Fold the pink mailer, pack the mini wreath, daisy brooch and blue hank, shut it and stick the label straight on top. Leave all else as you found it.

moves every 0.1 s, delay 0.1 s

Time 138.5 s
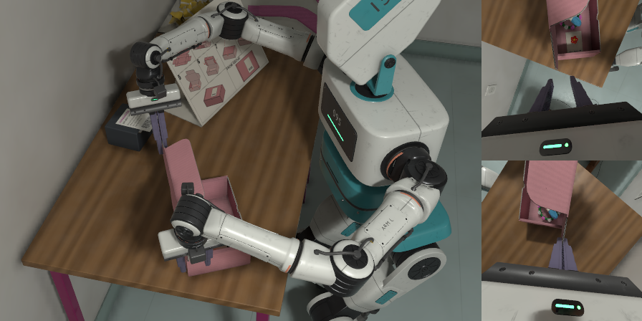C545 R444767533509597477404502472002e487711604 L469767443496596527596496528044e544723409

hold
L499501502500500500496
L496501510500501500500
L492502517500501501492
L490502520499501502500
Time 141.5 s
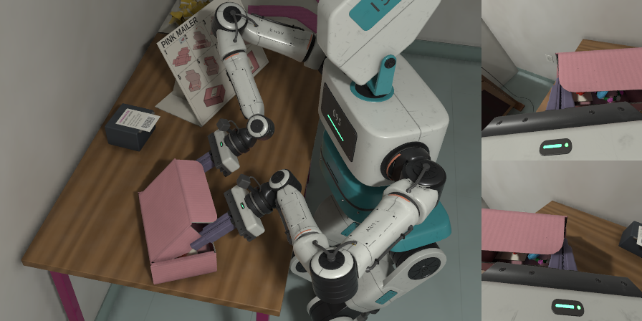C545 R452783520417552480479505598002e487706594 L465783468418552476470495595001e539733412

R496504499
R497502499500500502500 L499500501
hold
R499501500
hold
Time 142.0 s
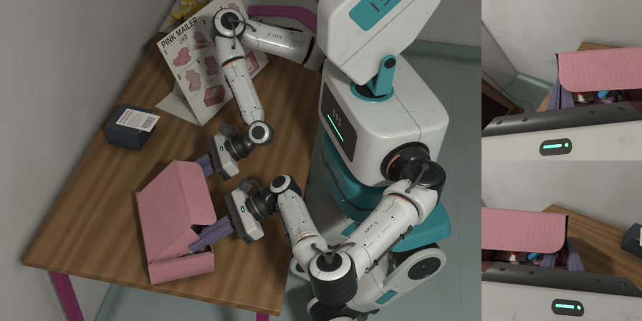C545 R451784520415548479479505598022e486709592 L465784468416549477470495595001e539735413

hold
R506496502
R514491504
R522486508500500499500e504490502
R527483512501500498493e505485506
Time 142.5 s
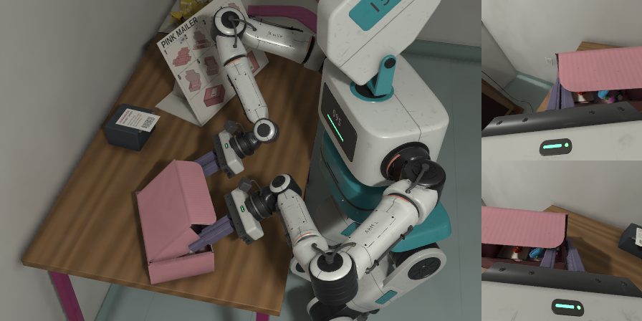C545 R455782521415548479479505598022e486708592 L465784468416550477470495595001e540734412

R515486521503501490500e512479528
R499491528506500480488e521477555
R493487522505492479500
R494480511502481486500
R496474501498471496500
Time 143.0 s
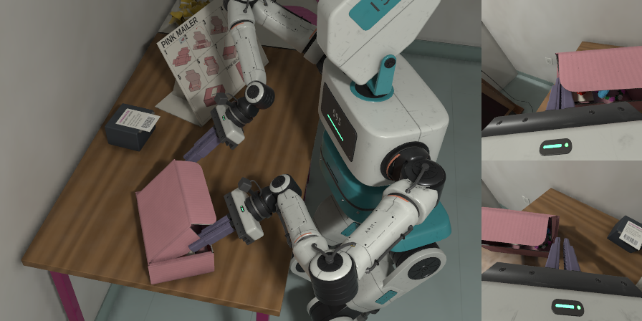C545 R459773532432569477472504596009e495698613 L465784468416550477470495595001e540734412

R499472495494465504497
R501474490493466508500
R503476485493469509500e521522530
R505479479493472509500
R509485463492476509500
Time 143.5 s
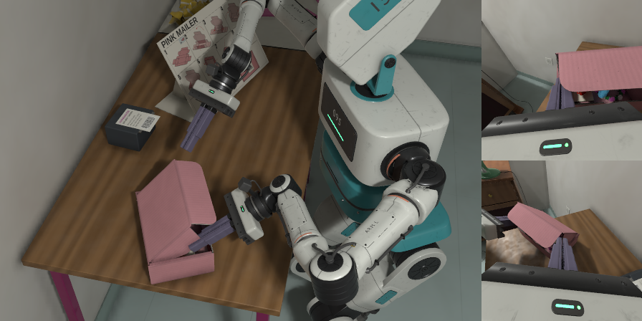C545 R459759527454559434422507562003e512708642 L465784468416550477470495595001e540734412

R513491447492480509495
R515499440494484508500
R516505443495488506500
R514507451496491505500e471515467
R509508463497494504500e478516473
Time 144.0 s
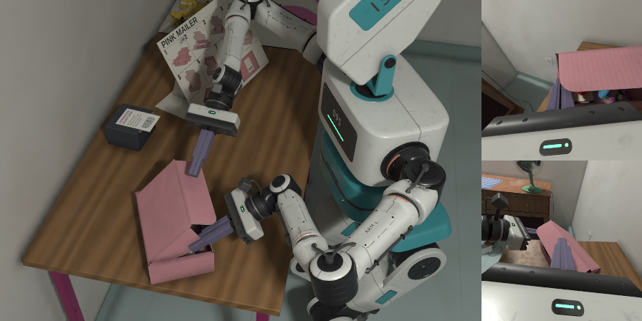C545 R467757499471545416406501533000e500711630 L465784468416550477470495595001e539734412

R503511478
R497513491 L500500500500500501520
R497508498
R499502499
hold
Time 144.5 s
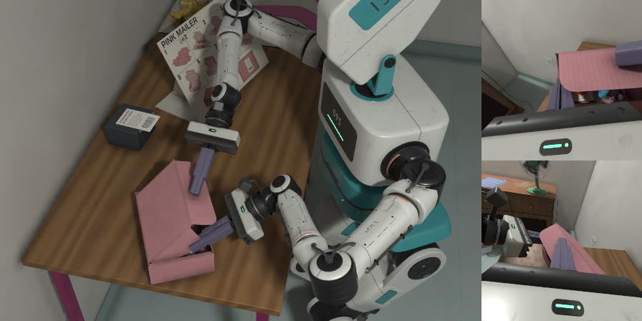C545 R467762490472542414405499530000e493718622 L465784468416549476470495595010e539734413

R500501500
hold
L502499500
L509495502
L517490504
L526485503501500499500e503490497
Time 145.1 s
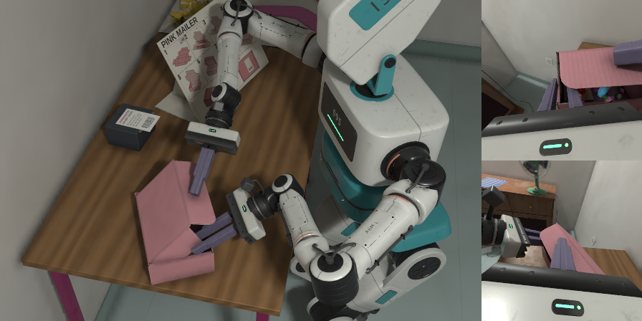C545 R467762490472542414405499530000e493718622 L466783468416549477470495595021e540734412

L529483497501500495493
L520488483503500485500
L508491472506500477500
L494484470507502478510
L481476472508505484535
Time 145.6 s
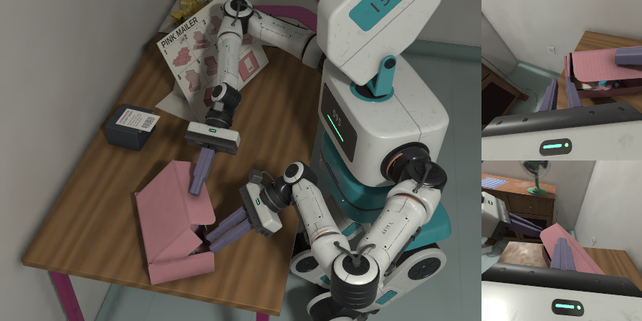C545 R467762490472542414405499530000e493718622 L477776462428566480470496595014e550726405

L467472476509507490500
L457475484510509494540
L452488501511512496526
L451502519513513497518
L455515535514514496500e469509519
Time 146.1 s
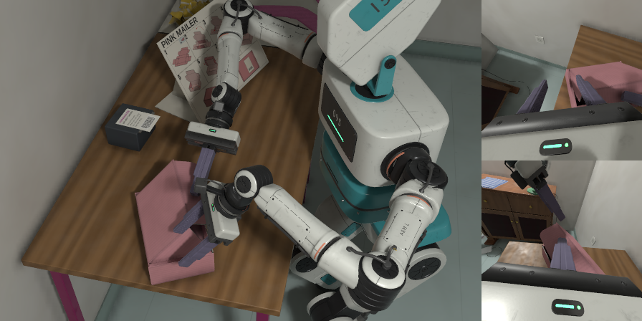C545 R467762490472542414405499530000e493718622 L458764453441581504483483597074e555721402

L462522545514515496500e465515524
L467525550514515497500
L470527551515515497506
L473526551514515497500
L477524548513513497500
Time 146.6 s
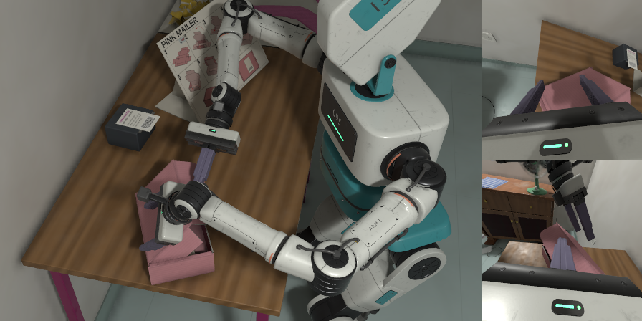C545 R467762490472542414405499530000e493718622 L437774476453578541507457590091e536731416

L483519537510510497500
L490514524506507498500
L496508512503503500500
L500504504
hold
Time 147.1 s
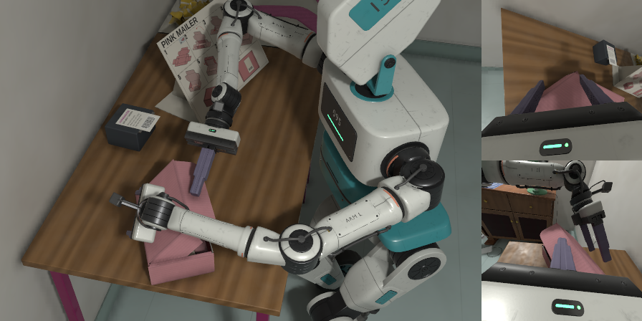C545 R467762490472542414405499530000e493718622 L429782492465571561519442579091e525739432

hold
hold
hold
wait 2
L502507503500500499500
L504514506500499499500
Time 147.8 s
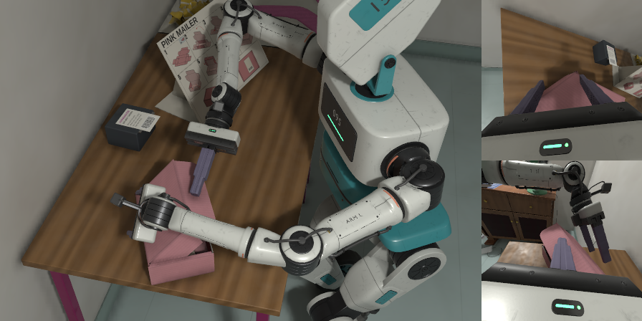C545 R467762490472542414405499530000e493718622 L429782493465571561519442579091e525740432

L505515507
R501500500 L505513505
R507501502500499500500 L503508503500501501500
R513503503 L503506502499502501500
R516511504
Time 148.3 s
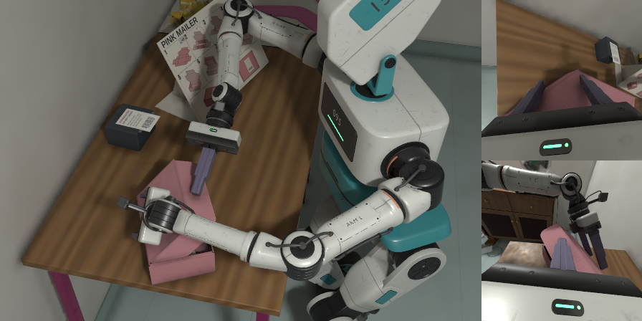C545 R468762490473542414404499529000e493719622 L431788495464571560519442579091e526743431

R515518504 L500499499500501501500
R505522501
R494523498
R488521496
R486518496 L500500500500501500500
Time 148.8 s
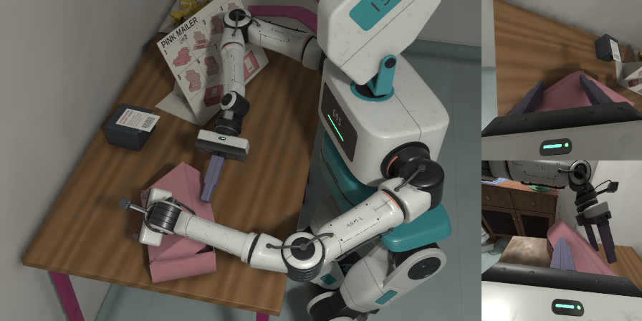C545 R473771491473542413404499529000e493729624 L431789495465571560521443580091e526743431

R488516497 L501501501499502501500
R491515499 L502501501499502502500
R493517501e501518500 L504502501498503502500
R496519502e503524501 L505503501498504503500
R497517503e503520501 L505504502498505503500
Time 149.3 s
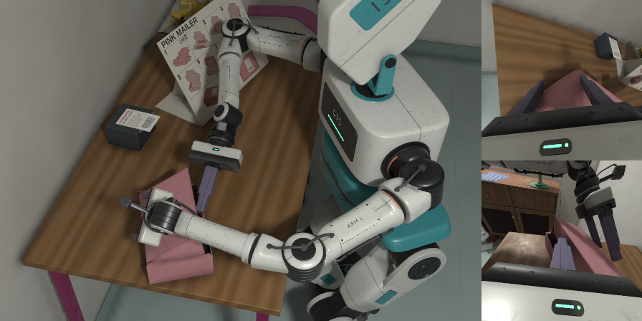C545 R470779490475541412404499527000e492736622 L431789495464571560526446580091e527743430

R498514503e503515502 L506504501498505503500
R500510503e503512502 L506504501497505503500
R502507504e504512503 L506505501497506503500
R505503505e506513505 L506505501498506503500
R510502506e508515508 L505505500498506503500
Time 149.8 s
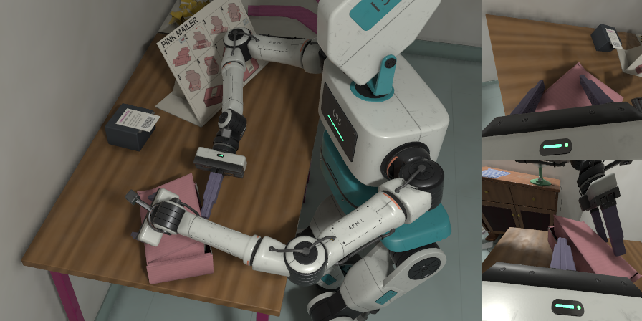C545 R473784491474542413404499528000e494744624 L433789495464571560539453579091e528744429

R517501513e511510513 L506506500496507505500
R524499520500501498510e516506521 L507507499495508506500
R528505531498501487508 L507509499495509506500
R530511537495502476511 L506508498495509507500
R526502533490504470500 L506508498495508507500
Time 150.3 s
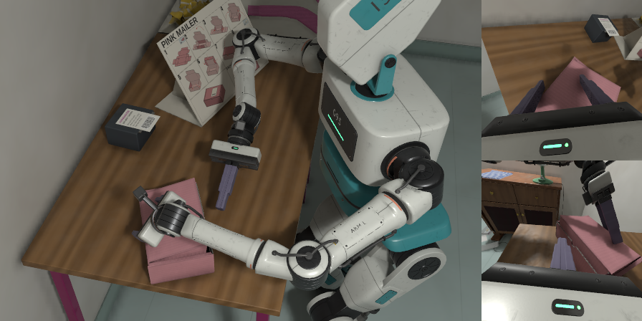C545 R483786501476543413405507530000e503748634 L435790495464571561555463575091e529745427

R519487524484506468515 L505508498495507505500
R505474518479509470500
R492467516477512474500 L502506499498502501500
R484472515481513481500
R481479513486512487500e522513510
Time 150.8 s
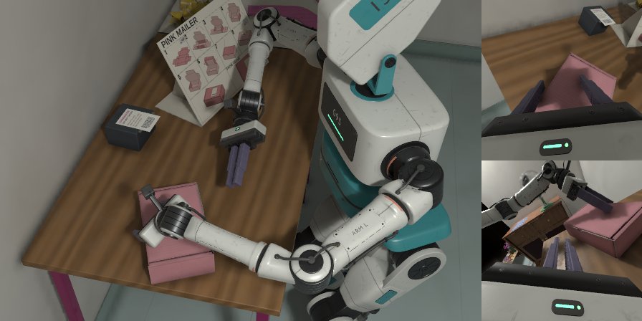C545 R490777515483524404430565529015e518742650 L437791495464571561565472571091e531746425

R479482513488511490500e518511509
R476482516487512490505e514503507 L500502498499500499500
R466481525485517488500 L497495495499499499500
R456482535484522487500 L494487492499498499491
R453488541485525487500 L494479488
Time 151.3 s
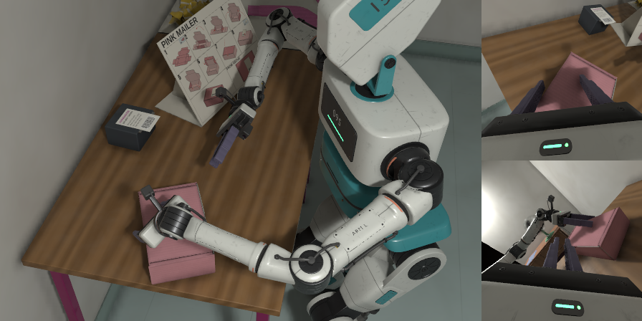C545 R476766524462505408455586523015e528744655 L437791494465571561564471571091e530746425

R454494545487525487504 L497477484499499500463
R458501548489524488500 L503483480497500503500
R462507550491524489500 L508490479495503506460
R466512552492524489500 L510493478494504507468
R471516554494524489500 L511492478494504506469
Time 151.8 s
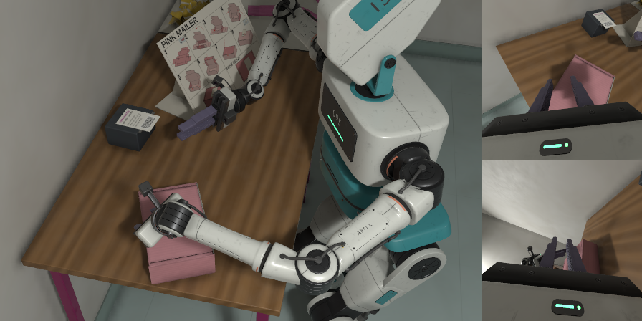C545 R452764550425499434486598515024e533738658 L437781485462572557565477572038e533741421

R477521555496524488500 L513492476493504507500
R482525555497523488504 L513492474493504507494
R487527554497522488500 L512493477494504506500
R491526550498520489500 L509494483495503505500
R494519536499515491500 L504497492
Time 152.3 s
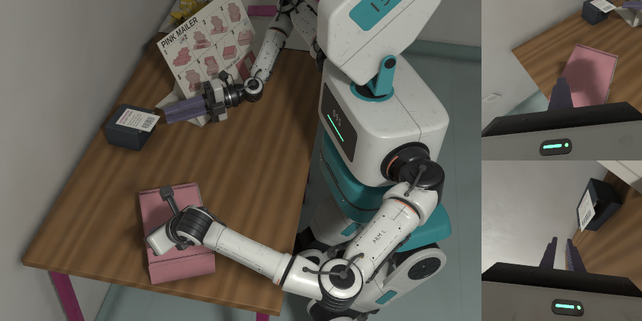C545 R440776580405514472513599507024e536733659 L443777471456574551572496569000e542739410

R497512523500509494500 L501499498499501500500
R498505511500504498500
L500500500500500500500
hold
R501500499
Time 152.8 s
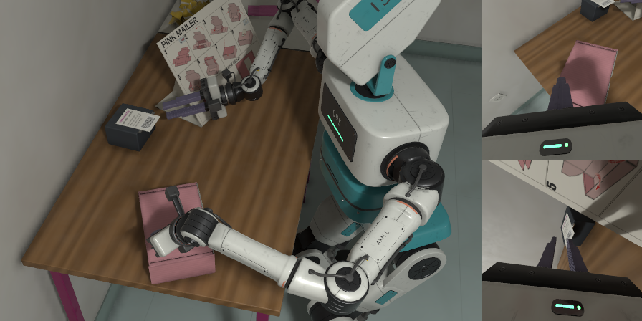C545 R438782592404523487523597504028e536732659 L445776469455574550574499568000e544738409

hold
hold
R499502500500500501500
R497508498499501506500
R494515496498501513500
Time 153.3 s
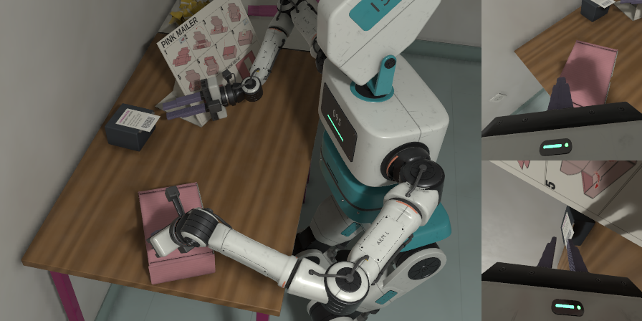C545 R438782592403521487521598503028e536733659 L445776469455574550574499568000e544738409

R487518494498500516500
R480517493498500514500
R478511494499500508500
R480504496500500503472e490512492
R488500499
